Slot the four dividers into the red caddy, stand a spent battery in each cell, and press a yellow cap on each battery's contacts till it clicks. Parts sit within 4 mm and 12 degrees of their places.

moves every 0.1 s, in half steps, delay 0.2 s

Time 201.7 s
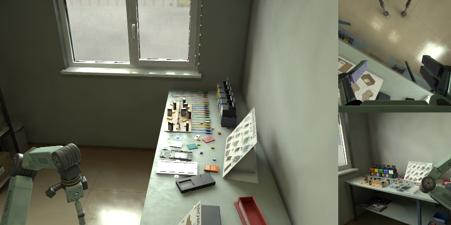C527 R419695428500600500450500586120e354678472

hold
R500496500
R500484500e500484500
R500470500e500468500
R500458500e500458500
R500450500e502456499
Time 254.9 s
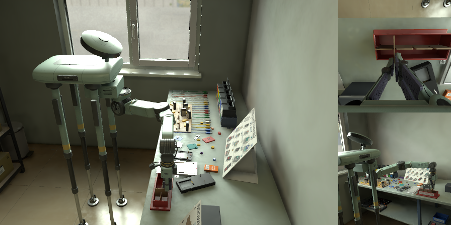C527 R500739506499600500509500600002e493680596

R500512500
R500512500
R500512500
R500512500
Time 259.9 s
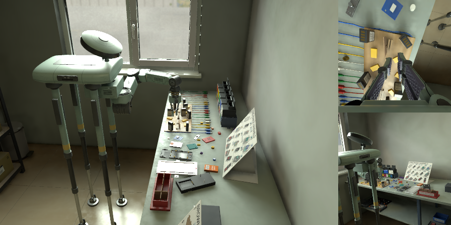C527 R512732696499600500401499489015e435679741

R500504500
hold
hold
hold
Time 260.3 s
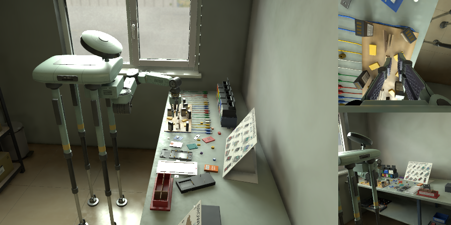C527 R512734696500600500401500489015e435680741

R511502496
R525506492
R534516489
R536526488
R524534490
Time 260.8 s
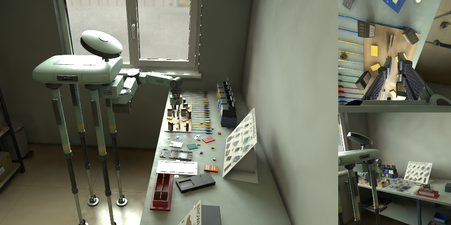C527 R516735695500600500401500489015e439680741

R511536496
R502528499
R500518500
R500508500
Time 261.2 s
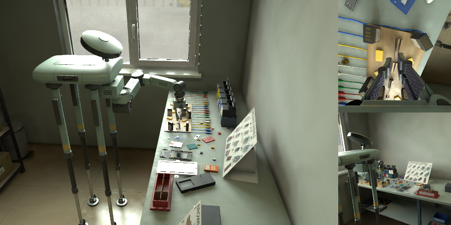C527 R520742694499600500401499489015e443683741

hold
hold
R500500500500500500485
hold
hold
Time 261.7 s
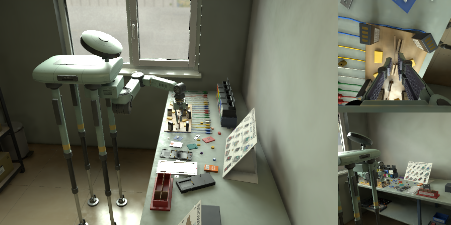C527 R520744694500600500401500489015e443684741

hold
hold
hold
hold
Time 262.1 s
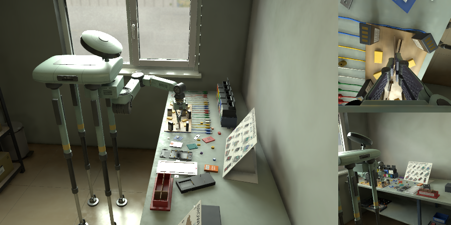C527 R520744694500600500401500489002e443684741

hold
hold
hold
R500480500
R500456500
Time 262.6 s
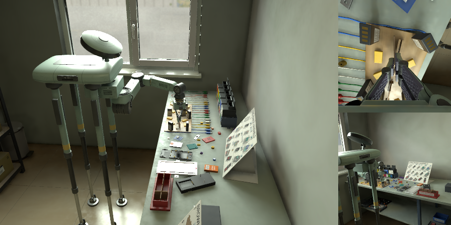C527 R520744694500600500401500489002e443684741

R499426498
R498408490500496500500
R490418452500490500500
R482440410500484500500
